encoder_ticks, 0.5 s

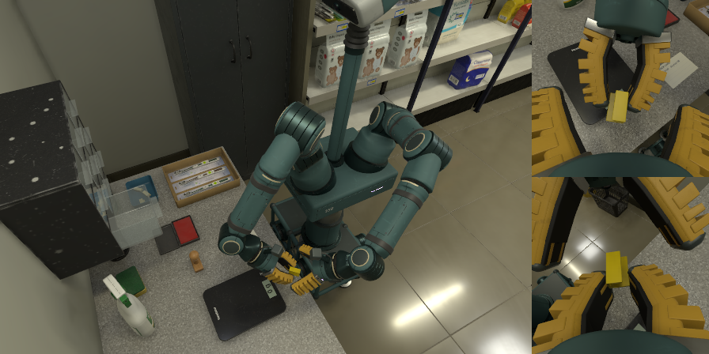R joints -3 27 -70 122 66 78 24, 380 -401 1077, 51 61 -60, 76 -64 -1, 17. L joints -33 69 20 69 26 55 81, 395 -380 1099, -53 -63 -57, -76 64 0, 80. Torso joints 175. Camera 758 -653 1990, -59 29 -75, 44 90 0
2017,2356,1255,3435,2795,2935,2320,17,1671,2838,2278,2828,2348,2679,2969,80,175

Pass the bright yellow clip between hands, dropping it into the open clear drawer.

2012,2343,1226,3423,2775,2954,2333,12,1681,2826,2277,2832,2346,2691,2967,87,177
